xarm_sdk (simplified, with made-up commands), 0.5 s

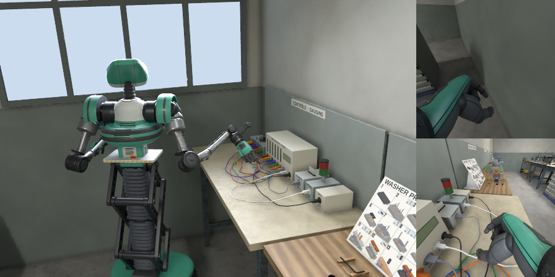R 48 -681 141, 10 -58 -81, -98 -21 3, 25, tips 15 19 124, 15 75 125, 6 43 74, -10 41 66, -22 40 59. L 282 364 100, 57 15 -81, 27 -96 2, 13, tips 15 -27 125, 15 -66 125, 6 -43 74, -10 -40 66, -22 -39 60. Base. Camera -1769 -697 850, 94 15 -30, 14 -99 -5
right.set_servo_cartesian([47.6, -681.3, 141.2, 177.6, -36.1, -76.7])
right.set_gripper_position(219)
right.move_thumb(14.7, 19.3, 124.4)
right.move_index(15.1, 74.7, 125.3)
right.move_middle(6.1, 43.3, 74.2)
right.move_ring(-10.0, 40.7, 66.2)
right.move_little(-21.7, 39.6, 59.1)
left.set_servo_cartesian([281.6, 364.5, 99.8, 178.8, -36.3, 16.3])
left.set_gripper_position(112)
left.move_thumb(14.8, -27.3, 124.8)
left.move_index(15.1, -66.5, 125.4)
left.move_middle(6.5, -43.4, 74.0)
left.move_ring(-10.0, -40.4, 65.7)
left.move_little(-21.6, -39.2, 59.6)
base.move(0.0, 0.0, 0.0)

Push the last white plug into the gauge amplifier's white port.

finish()
